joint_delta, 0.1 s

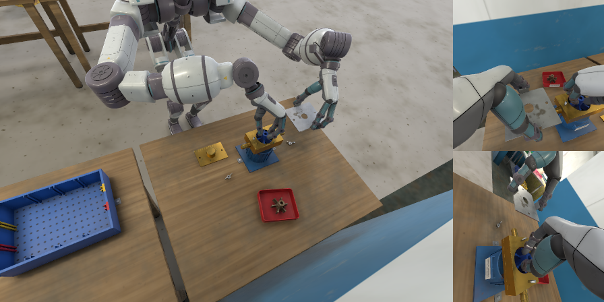R joints 124 29 -77 97 62 -67 15, 854 39 163, 28 -15 -95, 64 76 7, 12, tips 22 38 153, 33 68 155, 9 72 154. L joints 99 42 -34 95 66 -83 41, 866 207 210, -2 -42 -91, -100 5 -1, 107, tips 21 5 153, 33 -124 156, 9 -122 155. Torso joints 283. Base. Camera 1182 -387 823, -41 32 -85, 47 88 10

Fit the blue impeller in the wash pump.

R499501499501499501500488t501504499i500498499m500498499 L501500500500500500500485t501470502i499514503m501514500 B500500500
